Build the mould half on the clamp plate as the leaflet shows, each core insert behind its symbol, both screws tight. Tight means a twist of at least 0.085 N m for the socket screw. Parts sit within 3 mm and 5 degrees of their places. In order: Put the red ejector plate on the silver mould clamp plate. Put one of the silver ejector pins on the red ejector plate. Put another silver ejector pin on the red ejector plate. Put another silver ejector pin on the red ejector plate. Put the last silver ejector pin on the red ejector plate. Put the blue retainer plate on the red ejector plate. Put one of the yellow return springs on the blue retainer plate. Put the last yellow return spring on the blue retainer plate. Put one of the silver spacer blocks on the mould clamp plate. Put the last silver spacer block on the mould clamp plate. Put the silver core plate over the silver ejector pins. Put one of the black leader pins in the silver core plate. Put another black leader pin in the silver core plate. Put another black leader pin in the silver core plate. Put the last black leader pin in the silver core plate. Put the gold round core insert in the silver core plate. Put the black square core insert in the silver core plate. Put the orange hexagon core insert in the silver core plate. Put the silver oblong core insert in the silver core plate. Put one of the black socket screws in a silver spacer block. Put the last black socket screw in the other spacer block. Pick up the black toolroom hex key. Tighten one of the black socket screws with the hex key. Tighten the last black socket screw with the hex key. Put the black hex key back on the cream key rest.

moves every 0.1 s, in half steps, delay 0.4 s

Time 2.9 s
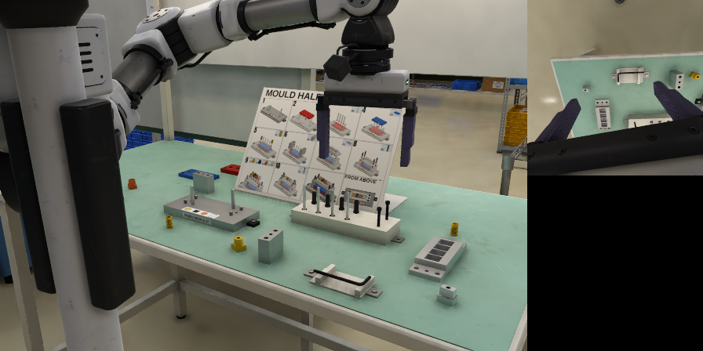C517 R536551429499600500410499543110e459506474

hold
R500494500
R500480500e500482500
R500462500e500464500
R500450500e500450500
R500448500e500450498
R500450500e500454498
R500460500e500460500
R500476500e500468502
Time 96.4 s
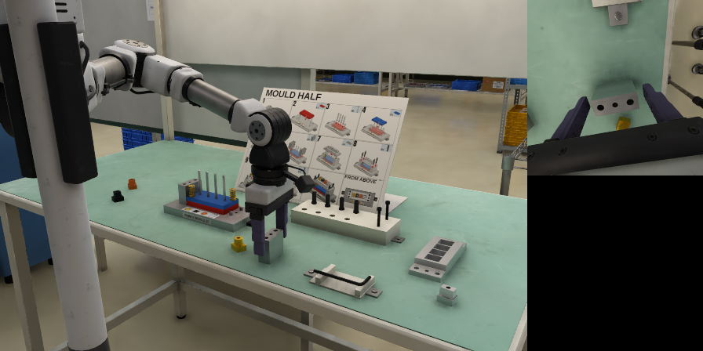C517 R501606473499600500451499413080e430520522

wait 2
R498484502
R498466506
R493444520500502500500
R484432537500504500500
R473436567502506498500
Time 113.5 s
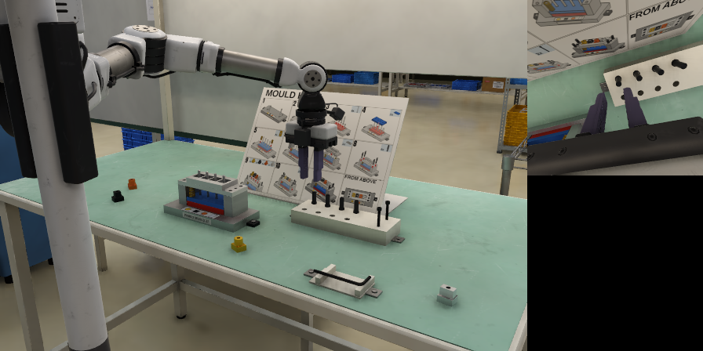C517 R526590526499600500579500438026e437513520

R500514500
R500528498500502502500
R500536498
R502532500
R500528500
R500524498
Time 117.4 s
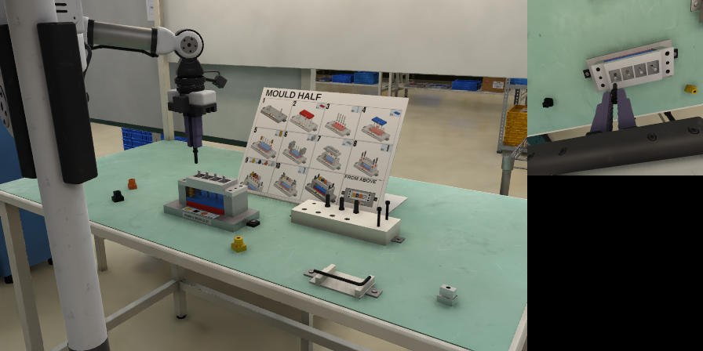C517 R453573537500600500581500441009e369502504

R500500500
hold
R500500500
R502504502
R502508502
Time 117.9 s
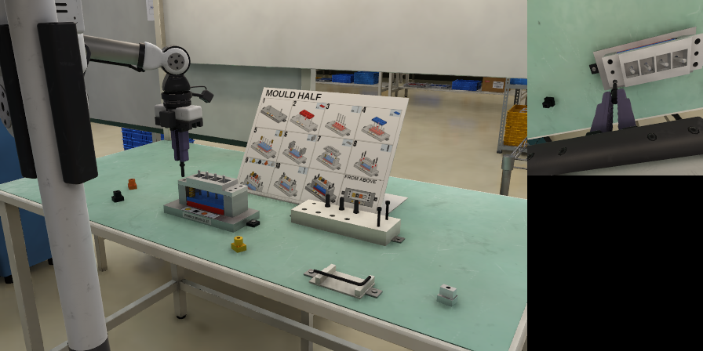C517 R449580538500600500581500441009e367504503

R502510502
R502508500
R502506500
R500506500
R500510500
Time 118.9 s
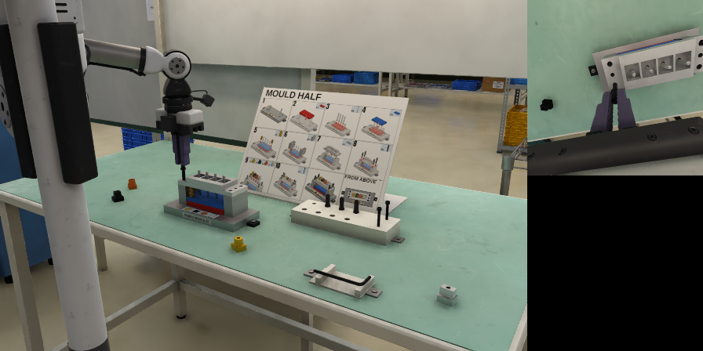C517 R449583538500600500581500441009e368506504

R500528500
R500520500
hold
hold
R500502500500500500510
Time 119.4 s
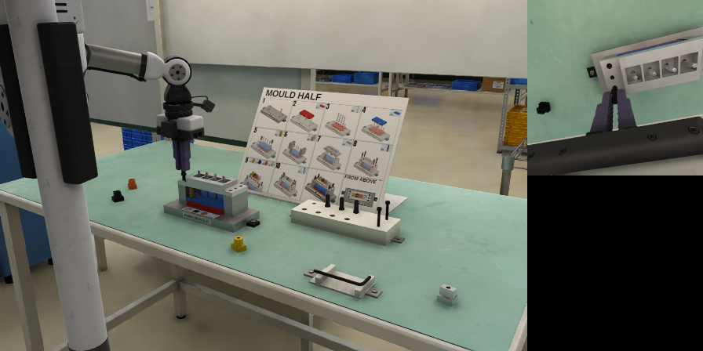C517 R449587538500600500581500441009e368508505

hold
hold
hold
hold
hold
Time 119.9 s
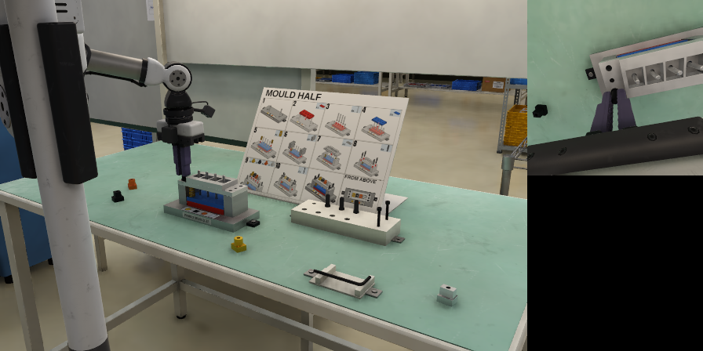C517 R449589538500600500581500441017e368509505

R500480500
R504462500500500500507
R524452495
R552458489
R587470481
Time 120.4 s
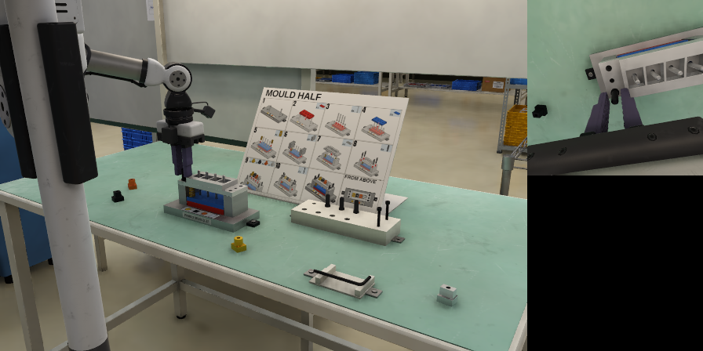C517 R449589538500600500581500441019e368509505

R615484476
R631496471
R633502473
R633506471
R633510471
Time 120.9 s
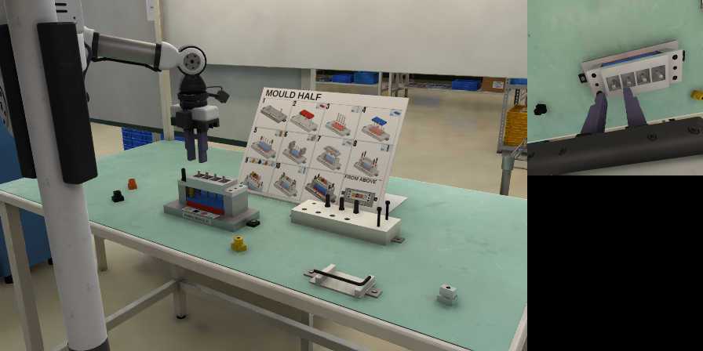C517 R465579535500600500581500441026e380504511

R633514471
R633516473
R631520473500500498500e625532510
R629524473
R619530476
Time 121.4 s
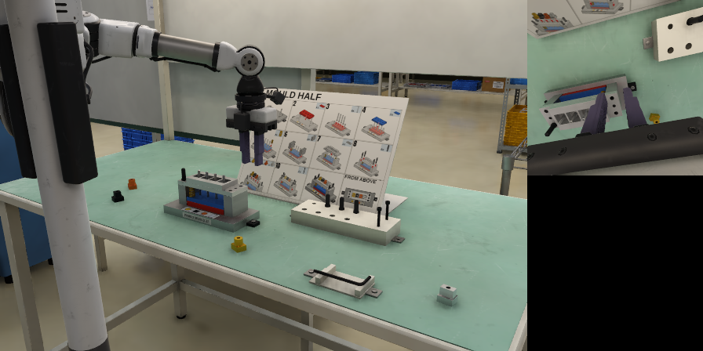C517 R495581529499600500581501441026e404505519

R603534479
R571534486
R542532492
R516520499
hold
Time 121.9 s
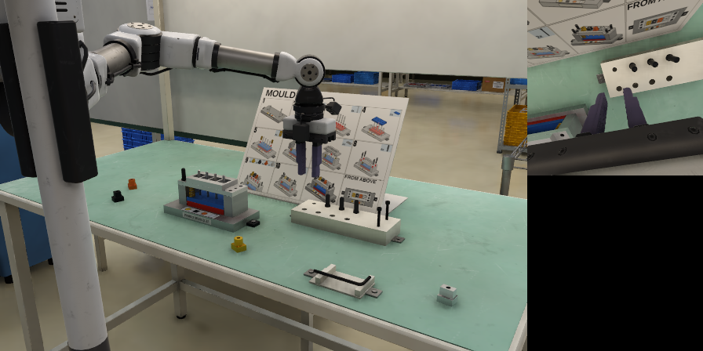C517 R526587522499600500581501441026e435512520

hold
R500500500
hold
R502506500
R502520500
R502530500500500502500
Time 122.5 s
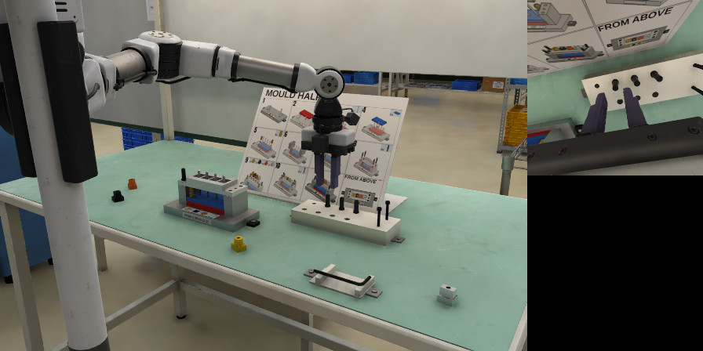C517 R534592520500600500581500441026e445516518

R502534502
R502530502
R500528500
R500520500
R500510500
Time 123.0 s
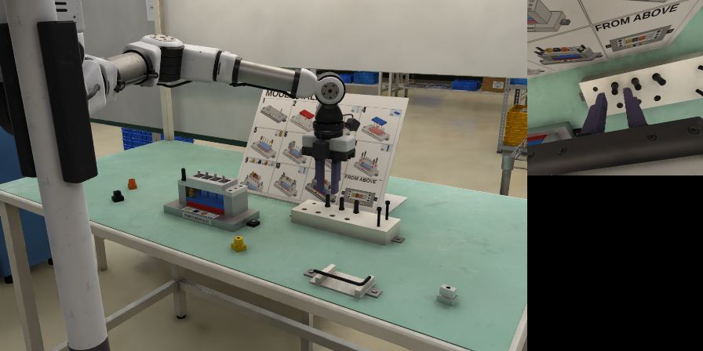C517 R534597520499600500581501441026e447519518

hold
hold
R500500500500500500474
hold
hold
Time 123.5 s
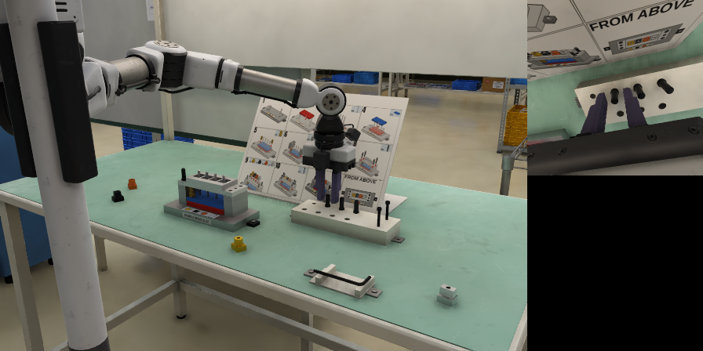C517 R534601521499600501581501441026e447521518

hold
hold
hold
hold
hold
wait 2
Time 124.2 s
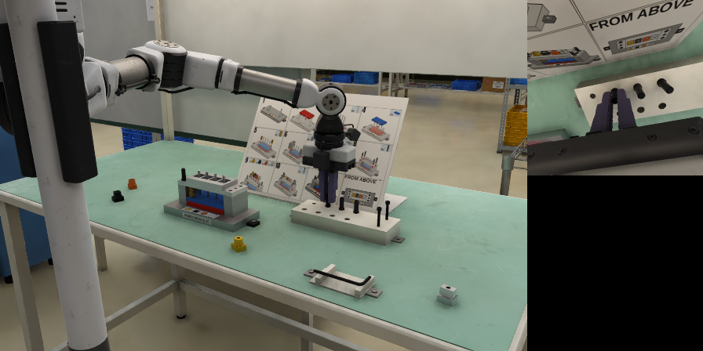C517 R534601520499600501581501441009e447521518

R500482500
R500462500
R500438500
R494428500
R476422499
R450424497
R416438494
R388454494
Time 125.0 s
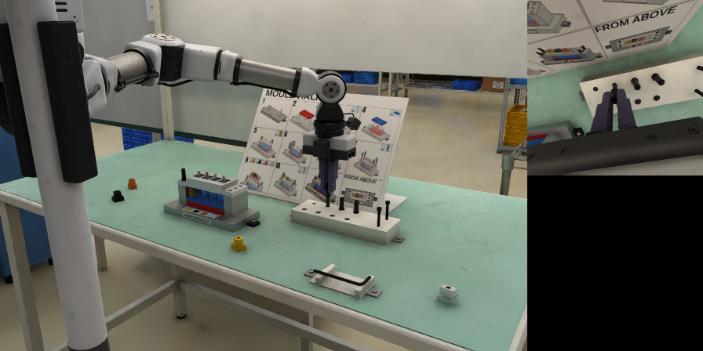C517 R534591521499600501581501441009e446515518

R373472493498500500500
R369484491
R369494491
R371500491
R387508492
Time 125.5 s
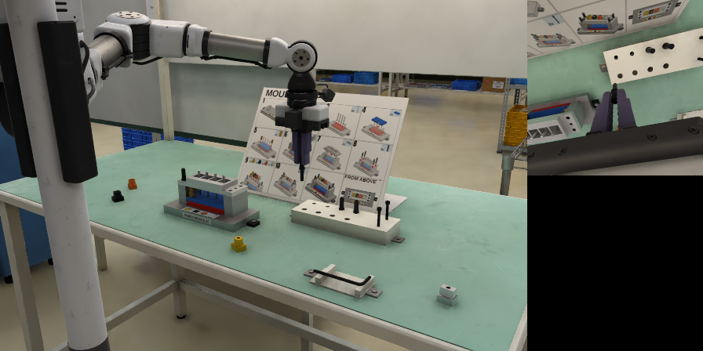C517 R513577519500600501581501441009e424505520

R406514495500500500500
R436520497
R460520498
R484514499
hold
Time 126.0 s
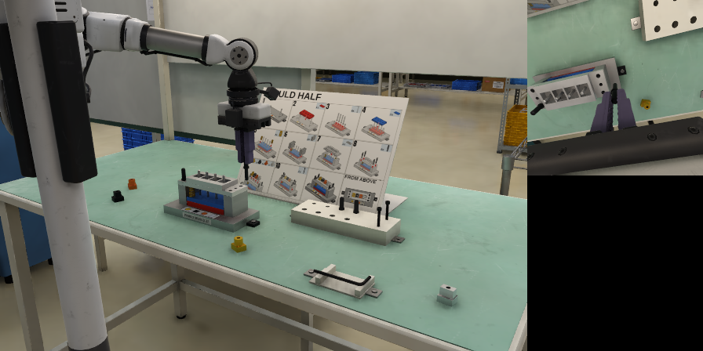C517 R486576517500600500581500442009e399501517

R500502500
hold
hold
R500504502
R500510502
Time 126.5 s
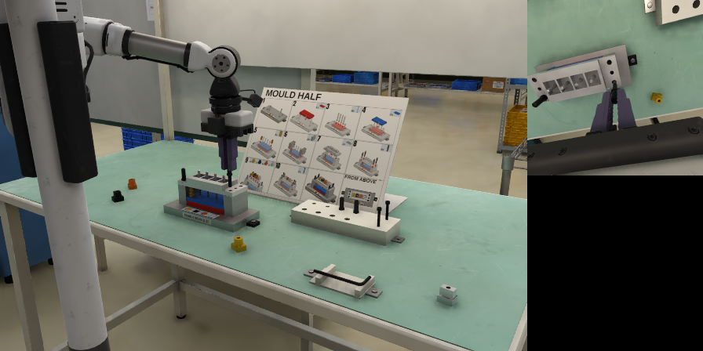C517 R479580517500600500581500442009e390502515

R500512502
R500508502
R500506500
R500508500
R500510500
R500514500
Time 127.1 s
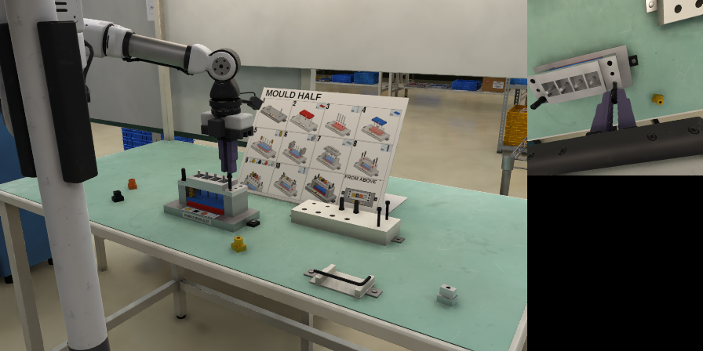C517 R479582517500600500581500442009e390503515

R500512500
R500512500
R500518500
R500526500
R500524500
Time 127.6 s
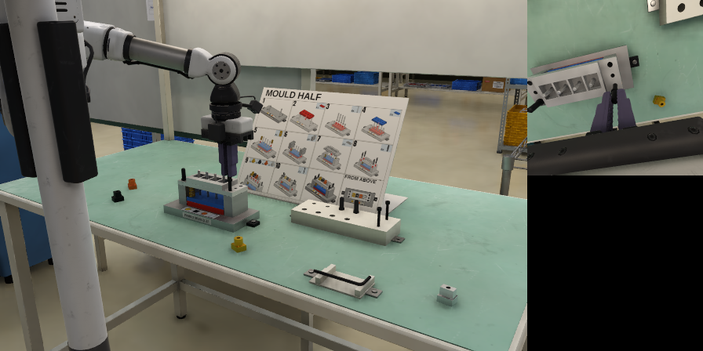C517 R479584517500600500581500442009e391505516

R500514500
hold
R500502500
hold
hold
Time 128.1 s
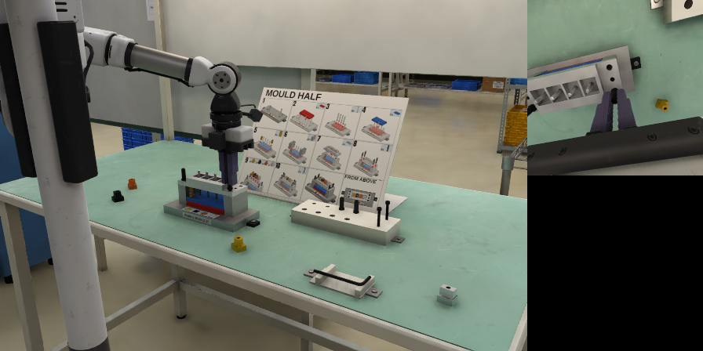C517 R478589517500600500581500442009e391507516

R500502500500500500510
hold
hold
hold
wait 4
R500480500
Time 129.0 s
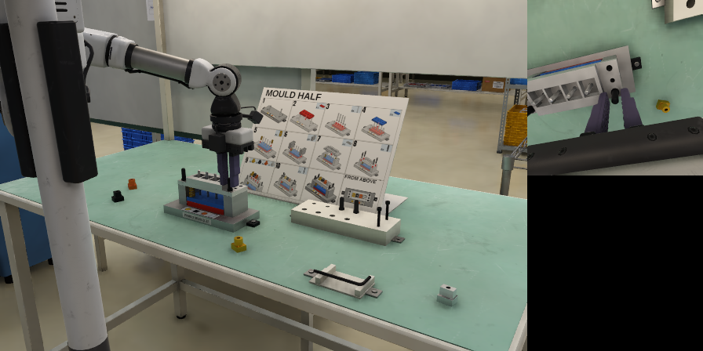C517 R478589517500600500581500442019e391507516

R506460500500500500507
R528450499
R558456497
R596472497e591504523
R624488496e620512526
R640504495
R642512495500500500500
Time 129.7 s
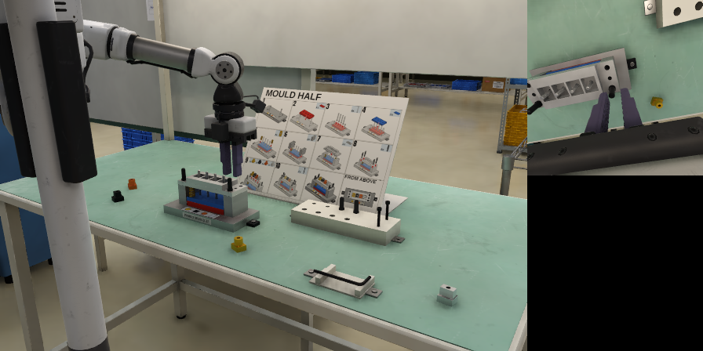C517 R484581517500600500581500442026e396503517

R642520497
R640526497
R628536495
R612542496
R576544500
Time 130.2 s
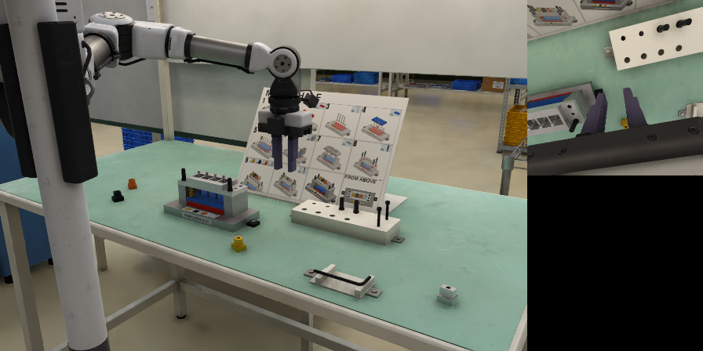C517 R517581516499600500581501441026e428508520

R544538502
R518524503
hold
hold
R498500500
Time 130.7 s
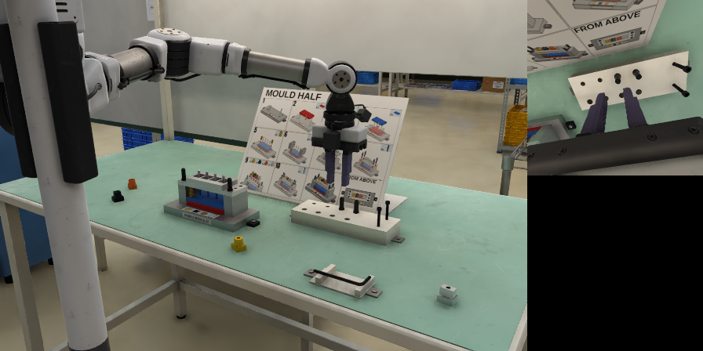C517 R540591515499600500581501441026e452516516

hold
R500508500
R500520502
R500530502
R500532500
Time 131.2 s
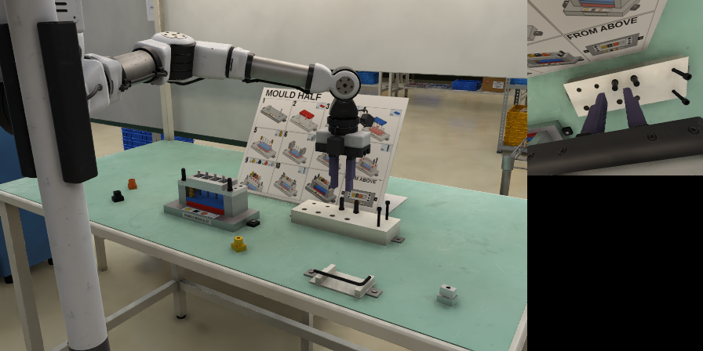C517 R541592515500600500581501441026e453517516

R502532500
R500530500
R500522500
hold
hold
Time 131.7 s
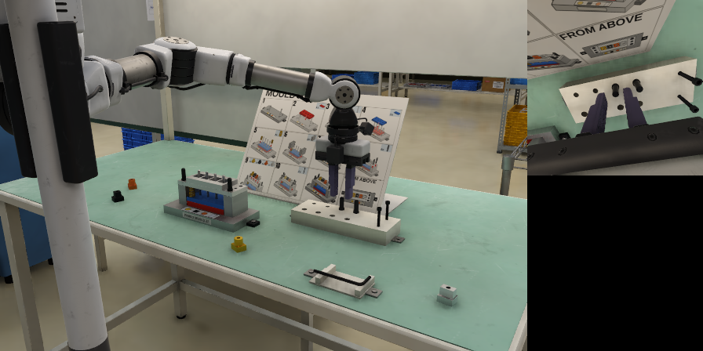C517 R541598515500600500581501441026e453520516

hold
R500500500500500500474
hold
hold
hold
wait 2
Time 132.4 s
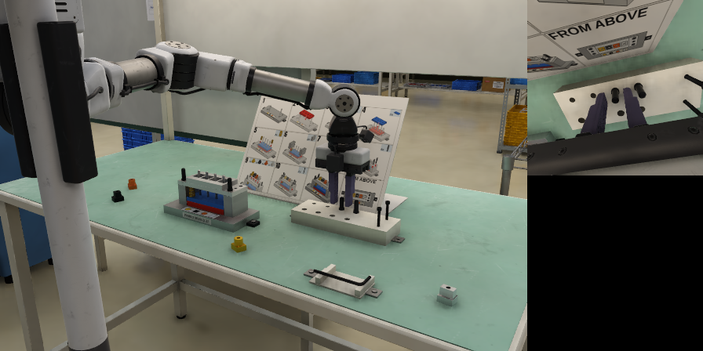C517 R541601515500600500581501441026e454521516

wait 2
R500482500
R500462500
R500438500
R496426500
R474422509
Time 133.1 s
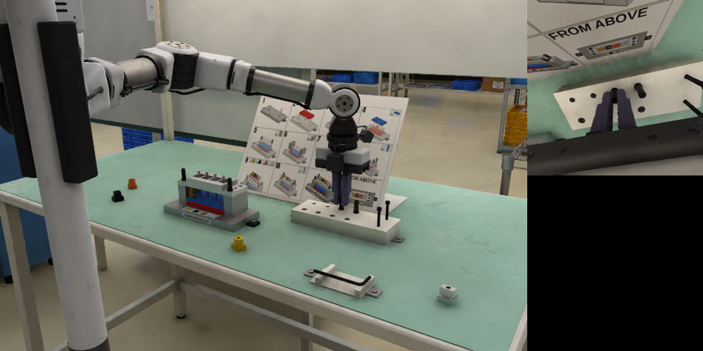C517 R541601515500600500581501441009e454521516

R449426519
R417436530
R396446537
R382458540
R378464542
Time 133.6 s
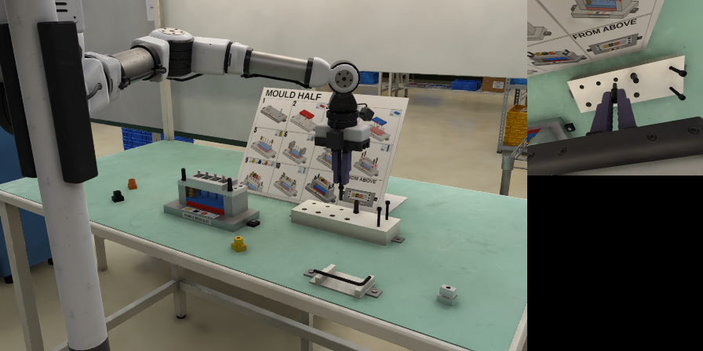C517 R540587516500600501581501441009e451514516

R378470542
R376476545
R376482545
R374486545e385498482
R374492543
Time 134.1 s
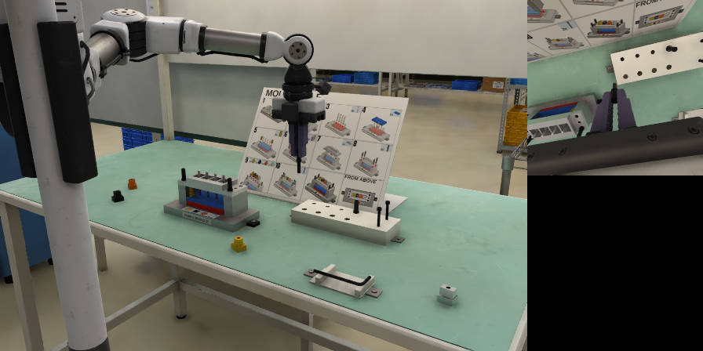C517 R515574525500600501581500442009e425504520

R376498545
R378508544
R382518542
R400532535
R423542528
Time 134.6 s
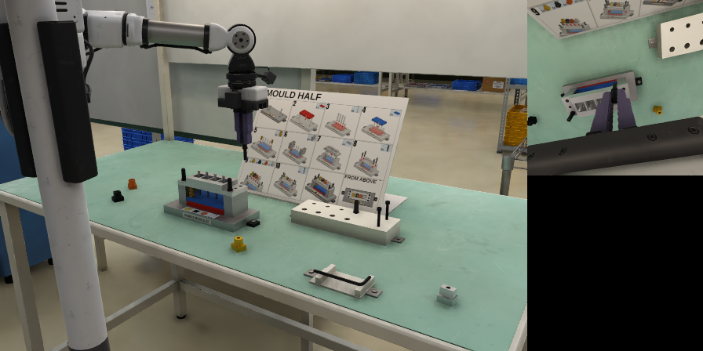C517 R481569537500600500581500442009e391502515

R455544516
R478538507
R494522502
R498508500
R500500500
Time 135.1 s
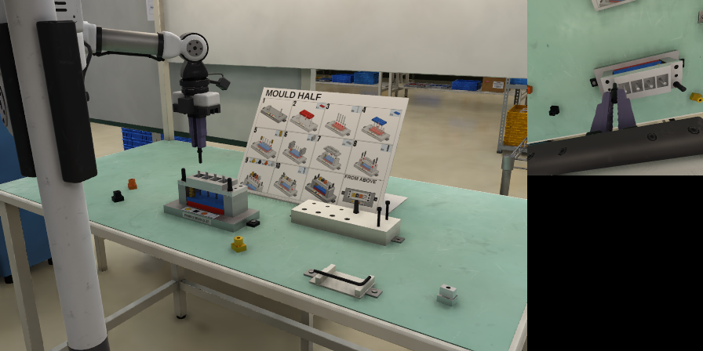C517 R456576546500600499581500442009e374506508

hold
hold
R502506500
R502510500
R502510500
R500506500
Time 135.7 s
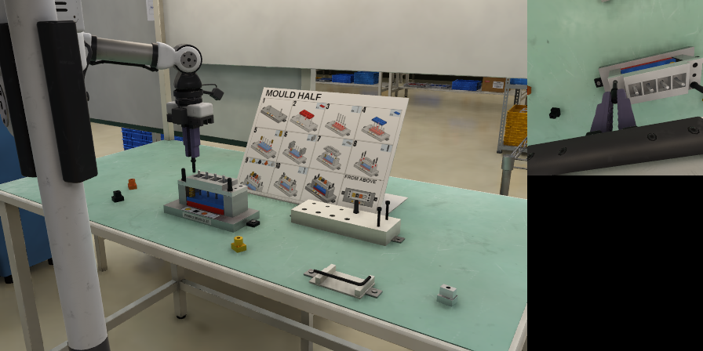C517 R455580546500600500581500442009e374507508

R500506500
R500508500
R500512500
R500512500
R500512500
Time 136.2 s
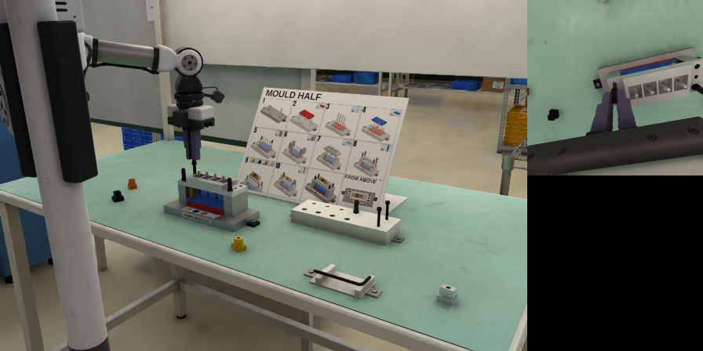C517 R455582546500600500581500442009e374508509

R500512500
R500520500
R500526500
R500524500
R500514500502500500500
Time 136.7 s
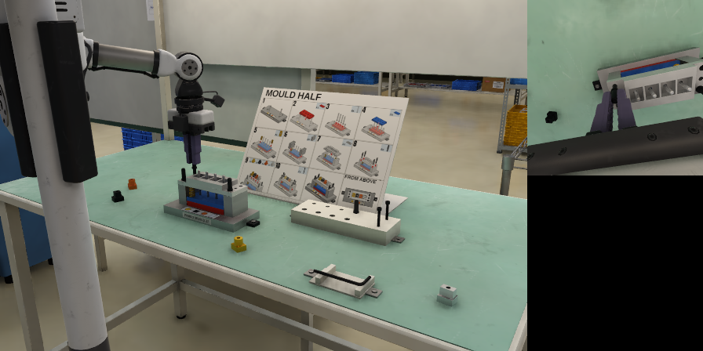C517 R455585546500600500581500441009e374510509

hold
hold
hold
R500500502500500500510
hold
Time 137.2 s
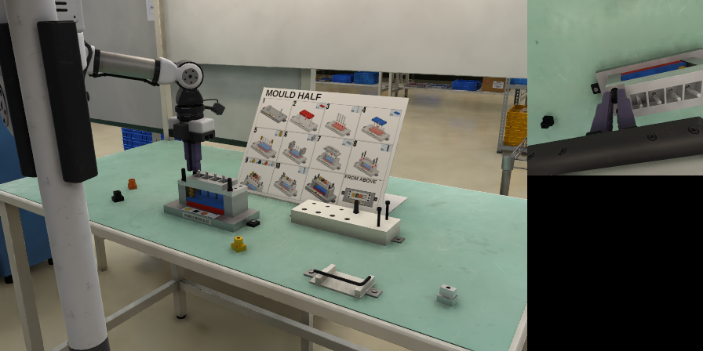C517 R455589546500600500581500441009e374512510

hold
R500500500
hold
hold
hold
hold
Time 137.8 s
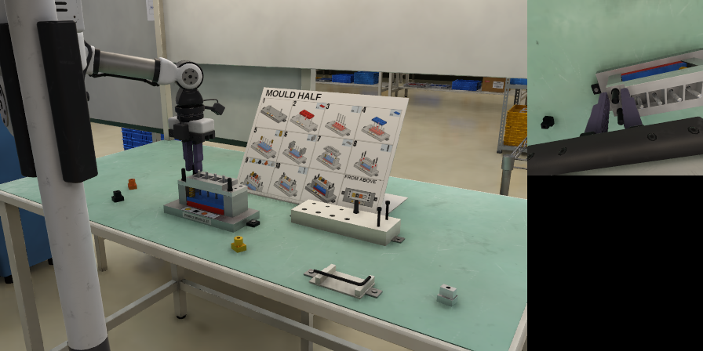C517 R455589546500600500581500441019e374512510

R500482500
R504462498500500500507
R524452491
R549458481
R584472468
R610484458
R624494451498500500500
R628500451
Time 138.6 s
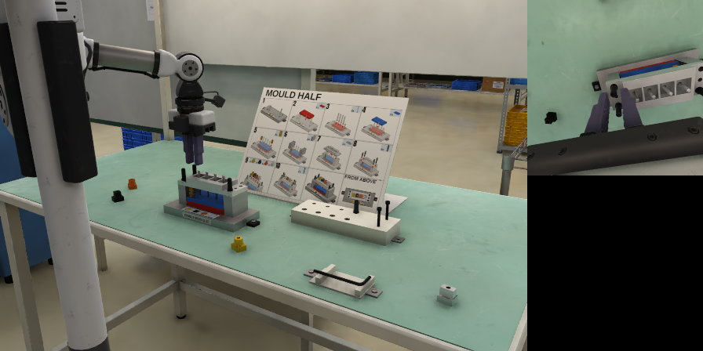C517 R458582545500600500581500442026e377508510

R628504451
R628506451
R628508451e615516518
R628512451
R628514451
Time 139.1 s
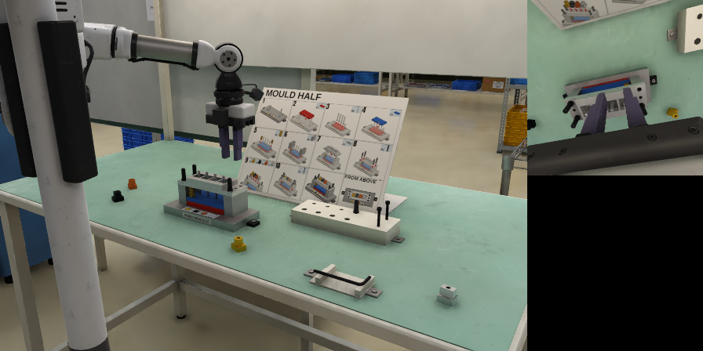C517 R486579534499600500581500442026e401507519

R626516451
R626520451
R624524453
R614528458
R598530463500500498500
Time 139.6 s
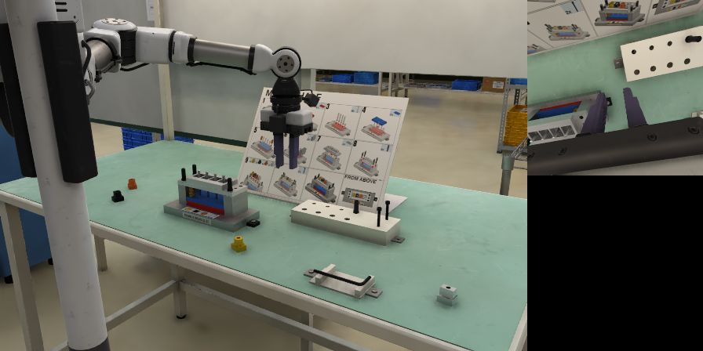C517 R514582523499600500581501442026e425510521

R569532474
R541528486
R518520495
hold
hold
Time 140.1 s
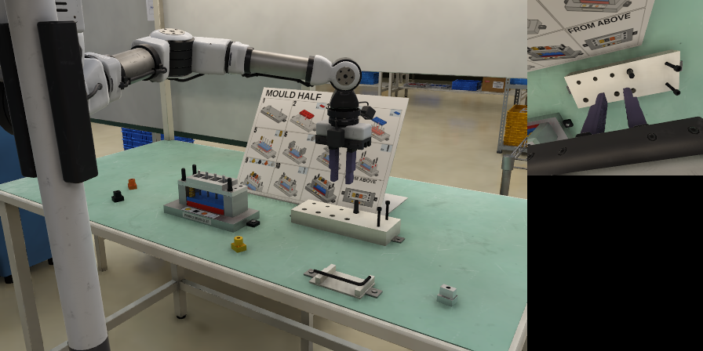C517 R545588511499600500581501442026e458517514

hold
R498512502
R500526502
R500536502
R500534500
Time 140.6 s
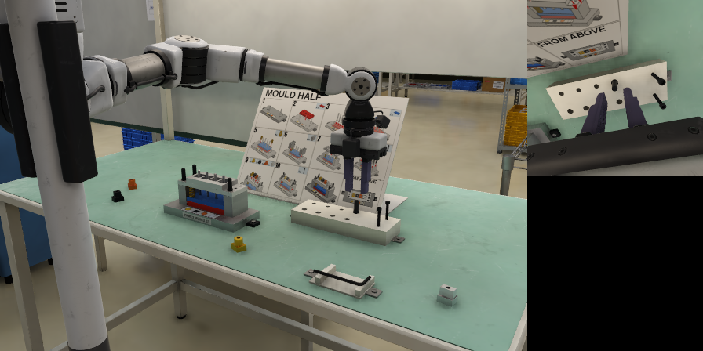C517 R549592510500600500581500442026e460518513

R500528500
R500524500
R500516500
hold
hold
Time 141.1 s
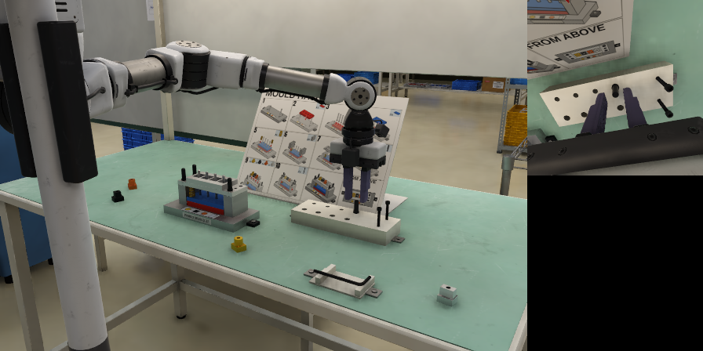C517 R549598510500600500581500442026e460522513

R500500500500500502474
hold
hold
hold
hold
